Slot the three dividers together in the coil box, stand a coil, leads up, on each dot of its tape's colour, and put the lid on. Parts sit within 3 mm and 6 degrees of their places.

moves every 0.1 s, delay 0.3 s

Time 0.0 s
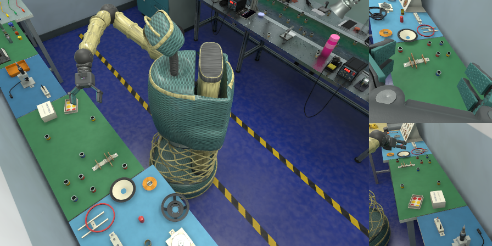C554 R385727443510549414400504491112e387711613

hold
R503504494501498501500
R506510485503494502500
R510517474505490502500
R513523467506487503500
R516525463507486504500
R516526462507485504500
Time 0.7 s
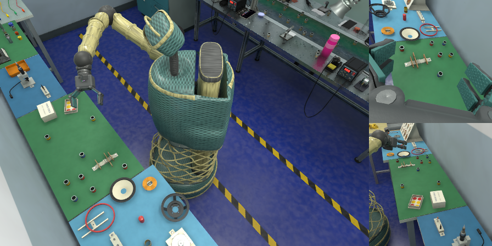C554 R387730439514552416401502485112e385711609

R516526462507485504500
R516526463507485504500
R516525463507486504500
R516525463507486504500
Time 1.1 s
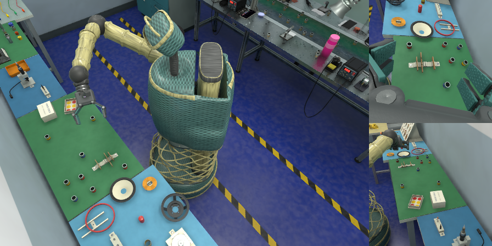C554 R393741423528561426407500464112e373715589

R513521469506488503500
R509516477504491502500
R505508488502495502500
R503503495501498501500
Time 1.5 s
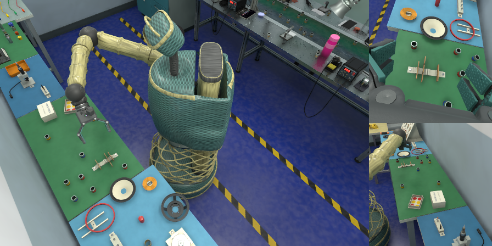C554 R400751408539570440417500445112e364719565

R501500499
hold
R499500501500501500460
R501508500500500500460
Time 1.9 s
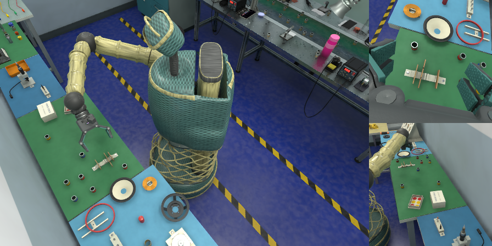C554 R402755403542572445421500439112e363721554

R502521498500500500460
R503536497500500500460e497513498
R503546496500500500460e497515495
R503545497500500500469e497517494
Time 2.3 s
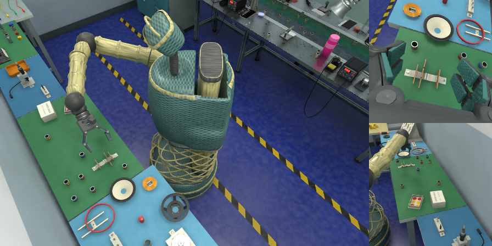C554 R402757403542572445421500439079e362721554

R503535497e497516496
R502520499e498510499
R501508500e500502498
Re500500501
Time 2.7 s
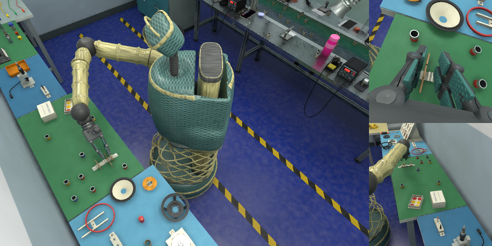C554 R403775401542572445421500439024e361728552

hold
R500499500500500501485
R501500500
hold
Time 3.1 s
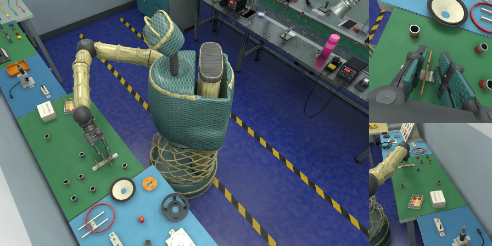C554 R403779401542572445420500439024e361730552

hold
hold
R500504499
R500509499500501499500
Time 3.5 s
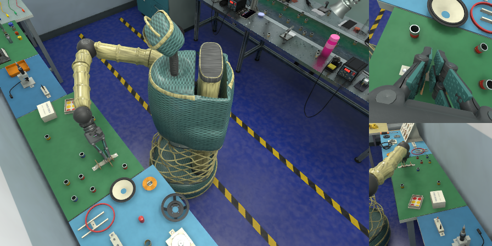C554 R404779401541573445421499439008e361730552

R499513499
R499513500500500500500
R500509500
hold
hold
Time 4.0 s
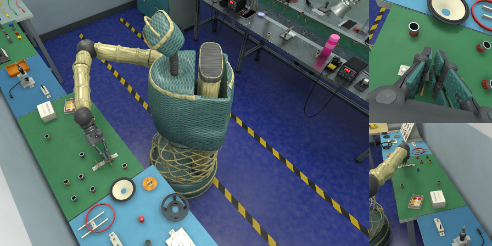C554 R403782401542572445420500440008e360732552

R500500500500500500492
hold
hold
hold
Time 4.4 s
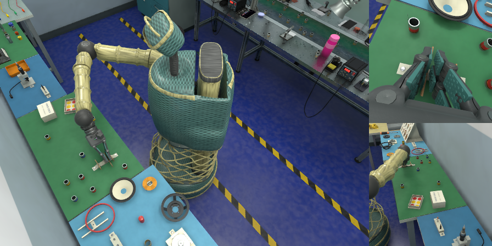C554 R403784401542572445420500440008e360733551

R500497500
R500487500
R499476502
R493468510500501500500
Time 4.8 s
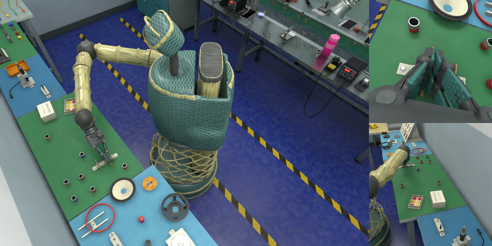C554 R403784401542572445420500440002e360733551

R485468519500503500500
R476478530499504499500
R470491538499505499500
R467498542499505499500
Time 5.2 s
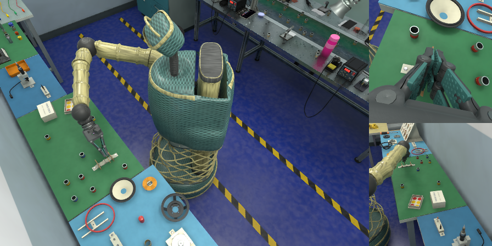C554 R401774404541572444419500441002e361729554

R467500542499505500500
R468500541500506500500
R467501541500506499500
R467501542500505499500
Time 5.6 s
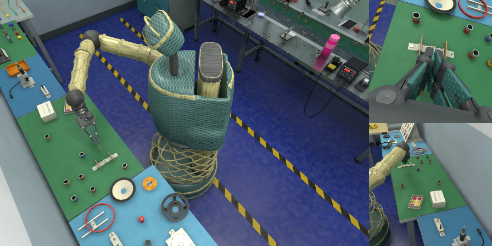C554 R389769420537571440415499447002e364730573

R467501542500505500500
R467499541500505500500
R468499541499506500500
R467500541499506499500
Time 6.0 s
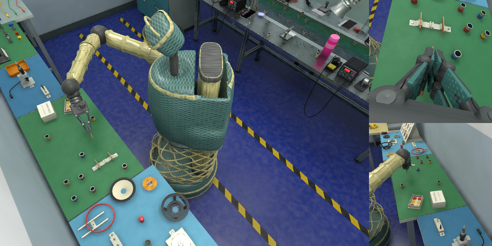C554 R374770438532570437411500454002e370734592

R467501541500505499500
R467500541500505500500
R468500541500506500500
R468500542499506500500
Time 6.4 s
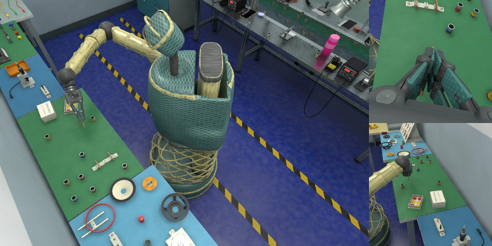C554 R360770456527569433407500462002e378738609

R467501541499506500500
R467500541500505500500
R468501540500505500500
R470505537500505500500
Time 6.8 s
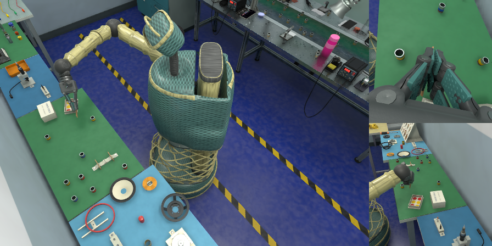C554 R347770474522568430405500470002e387741621

R474510532499505500500
R484516520500503500500
R493520509
R498515501
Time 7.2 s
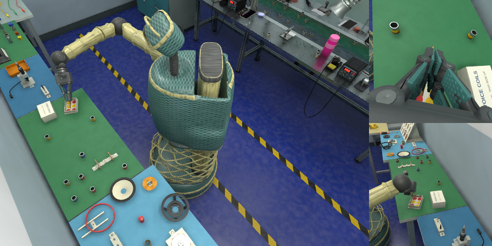C554 R333771491517568428403500477002e394743629

R500507499
R501502499
hold
hold
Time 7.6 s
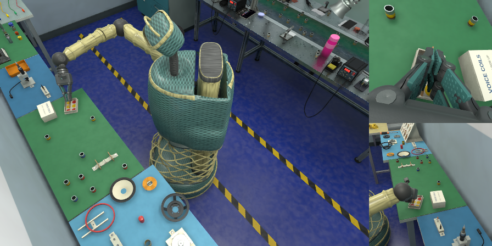C554 R330778495515568428402500479002e396747632

hold
R499501499
R498502498
R497504498
R497504499
R499504499
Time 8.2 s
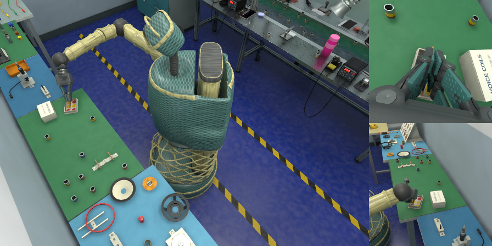C554 R330778495515568428402500479002e396747631

R500503500
R500502502
R499502502502500500500
R500504500503500501500
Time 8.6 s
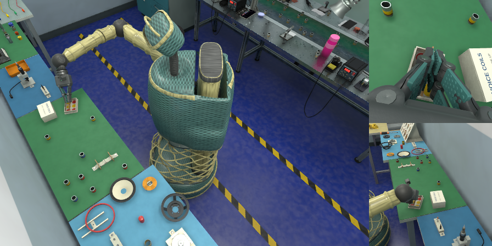C554 R329780495515568428402500479002e395748631

R501505498504500501500
R501505497504500501500
R500504498503500501500
R500505499502500500500
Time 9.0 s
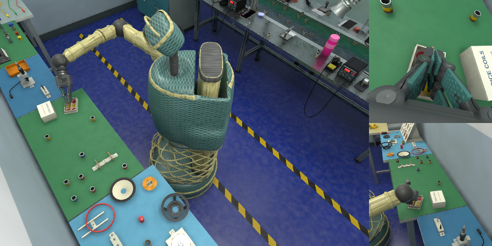C554 R329781495515569429402500479002e395747631

R500505500
R500505500
R500504499
R500500500
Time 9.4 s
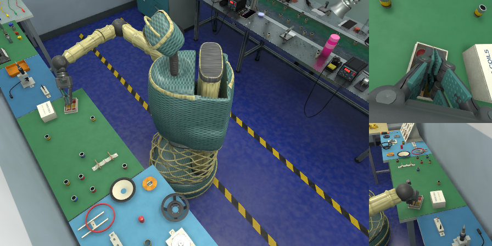C554 R329783495515572432402500479002e394746629

hold
R500500499
hold
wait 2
R501500500500500500510
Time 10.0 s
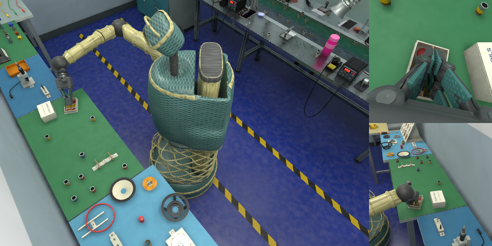C554 R329784495515572433402500479002e394746629

R501500499500500500507
hold
hold
R500499500
R500490500
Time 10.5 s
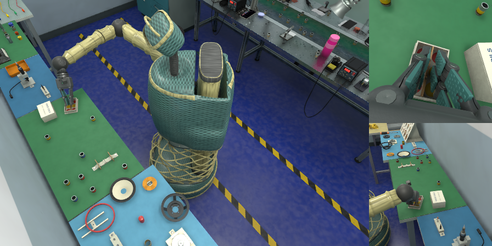C554 R329785494515572433402500479013e394746629

R501478499
R508471491502499501500
R517472480504497502515
R526481469505496503500
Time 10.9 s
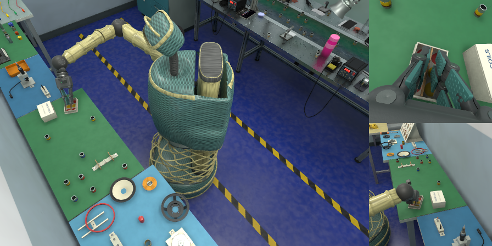C554 R329780494515572432402500479013e394744629

R534492461506495503500
R537499458507494503500
R537500457508493504500
R538501457508493504500
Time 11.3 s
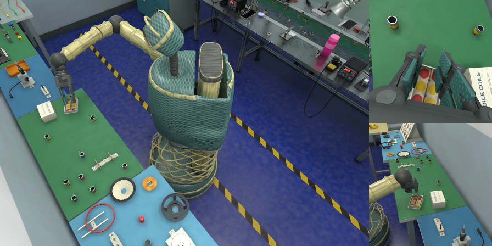C554 R337772485515577438403498475028e391737626

R538501458507494504500
R538500458507494503500
R537500458508494503500
R537500457508494504500
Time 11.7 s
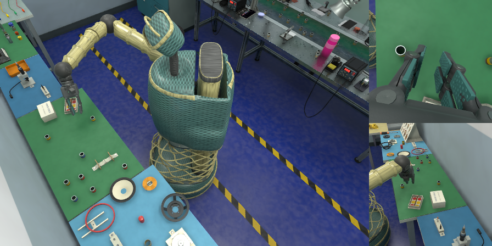C554 R354773466516584449406497465028e383728613

R537500457507494504500e483479448
R538500458507494503500e485480446
R538501458507494503500
R538501457507494504500
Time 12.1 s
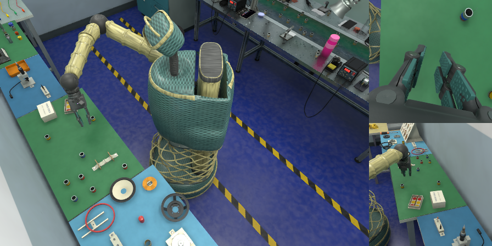C554 R369773448515590460410496457028e374717594

R538500457507494504500
R537500458507494503500
R537500458507494503500
R536502459507494504500
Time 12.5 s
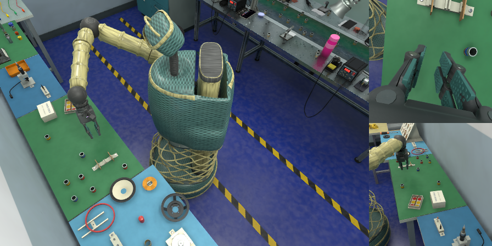C554 R386773430514595472414497448028e369707569

R534505461507494504500
R524512472505496502500
R513519485502498501500
R504516495500499500500
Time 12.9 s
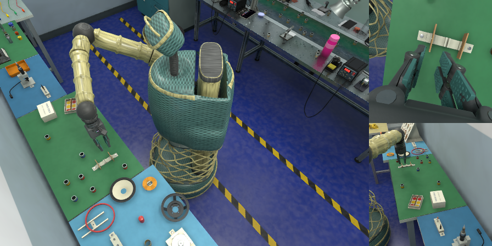C554 R401774412511598484420499441028e369698541

R502507500
R501501500
R500500500
R499500500500500500485
